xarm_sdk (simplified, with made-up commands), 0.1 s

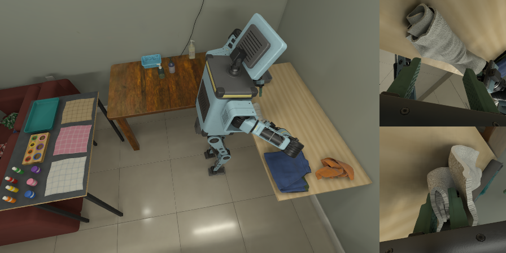R 340 -67 844, 1 84 -55, -65 42 63, 16. L 331 154 946, 0 -59 -81, 51 -70 51, 62. Base. Camera -348 -890 2207, 5 55 -83, 99 -15 -4
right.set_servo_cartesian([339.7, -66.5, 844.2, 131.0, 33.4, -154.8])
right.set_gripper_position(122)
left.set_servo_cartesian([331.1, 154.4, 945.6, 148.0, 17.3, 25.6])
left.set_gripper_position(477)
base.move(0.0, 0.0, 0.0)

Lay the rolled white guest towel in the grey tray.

right.set_servo_cartesian([339.6, -67.0, 843.2, 131.0, 33.2, -154.9])
right.set_gripper_position(79)
left.set_servo_cartesian([329.9, 131.4, 952.3, 150.3, 5.3, 9.5])
left.set_gripper_position(546)
